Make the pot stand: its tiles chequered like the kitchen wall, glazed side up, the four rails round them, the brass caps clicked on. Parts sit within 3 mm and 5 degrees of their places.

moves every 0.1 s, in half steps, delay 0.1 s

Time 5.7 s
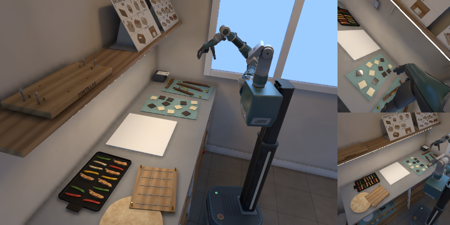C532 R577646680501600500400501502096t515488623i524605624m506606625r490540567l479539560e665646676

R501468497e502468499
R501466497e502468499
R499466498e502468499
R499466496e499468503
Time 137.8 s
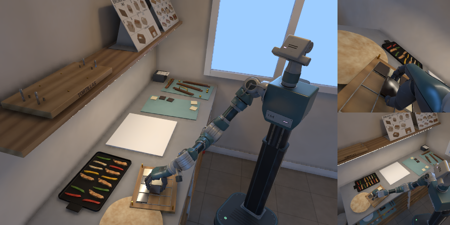C532 R493739456482598493402482510047t515515624i523577625m507577625r489543556l478542551e573704527

R511498507
hold
R507498502502500499500
hold
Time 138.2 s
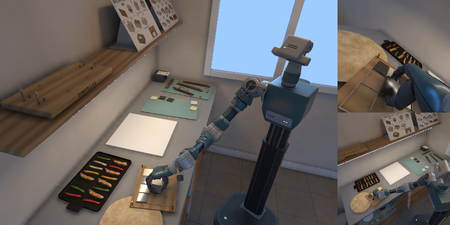C532 R494739457481598493402482510047t515515624i523577625m507577625r489543556l478542551e573705528

R505500502
R505500502
R507500502
R509500501
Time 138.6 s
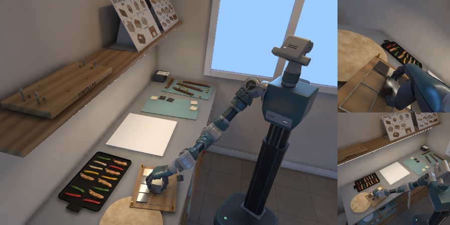C532 R494739457481598493402482509047t516515624i523577625m507578625r489543556l478542551e573705528

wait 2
Rt500509499i500494499m499494498
Rt500503500i500498500m500498500
Rt500499500i499500500m500501500
R504500500t500498500i499501500
Rt500498500i500501500m500501500
